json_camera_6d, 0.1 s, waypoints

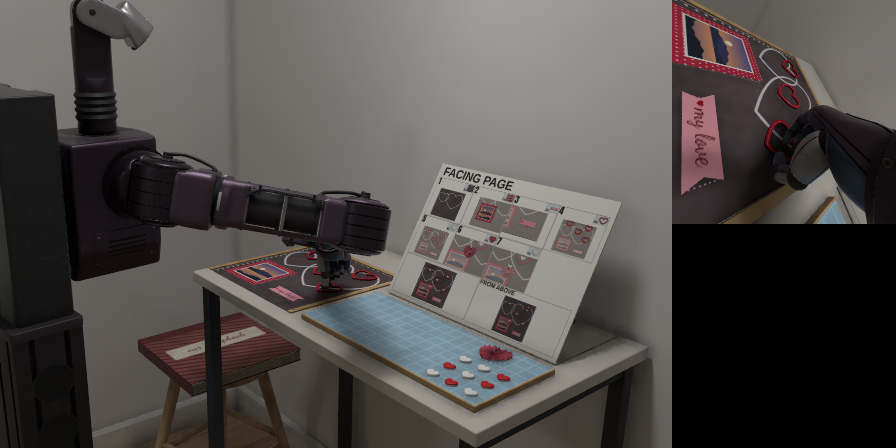R -18 136 1544, -1 96 27, 17 -27 95, 6, tips 15 26 91, 15 53 91, 5 37 62, -8 34 55, -18 33 49. Base. Camera 564, 1 -96 -27
{"arm": {"position": [-0.018, 0.136, 1.544], "rotation": [-0.986, -0.057, 0.156, 0.165, -0.266, 0.950], "gripper": 0.006, "thumb": [0.015, 0.026, 0.091], "index": [0.015, 0.053, 0.091], "middle": [0.005, 0.037, 0.062], "ring": [-0.008, 0.034, 0.055], "little": [-0.018, 0.033, 0.049]}, "base": [0.000, 0.000, 0.000]}

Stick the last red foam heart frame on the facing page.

{"arm": {"position": [-0.018, 0.136, 1.544], "rotation": [-0.986, -0.056, 0.155, 0.165, -0.266, 0.950], "gripper": 0.005, "thumb": [0.015, 0.029, 0.091], "index": [0.015, 0.050, 0.092], "middle": [0.005, 0.037, 0.062], "ring": [-0.008, 0.034, 0.055], "little": [-0.018, 0.033, 0.049]}, "base": [0.000, 0.000, 0.000]}
